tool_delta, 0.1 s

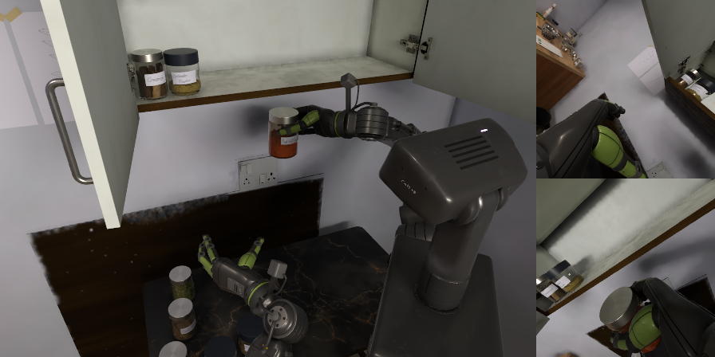R 33 347 838, -95 31 1, 1 2 100, 66, tips 15 9 124, 21 89 126, 4 91 125, -12 92 121, -27 89 109. L -79 527 614, -2 0 100, 100 4 2, 96, tips 16 13 123, 21 -106 124, 4 -106 125, -13 -107 122, -28 -105 102. Camera 1000, 0 51 86, 100 0 0

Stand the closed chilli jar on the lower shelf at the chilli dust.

R523532454485500505485t502533494i500481499m500490499r500495500l500501500 L500500500t500500500i500500500m500500500r500500500l500500500
